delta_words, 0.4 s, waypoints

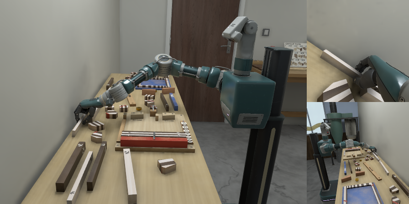R -322 474 1111, -39 92 -1, -92 -39 -2, 9, tips 15 36 125, 23 60 125, 6 60 125, -10 40 66, -21 39 59. Base. Camera 1316, 1 32 95, 100 -3 0

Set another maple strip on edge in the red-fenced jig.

R up 13 near 1 tipright 1 close 9t501515495i499494498m500492497r500500496l502500496 B500500500
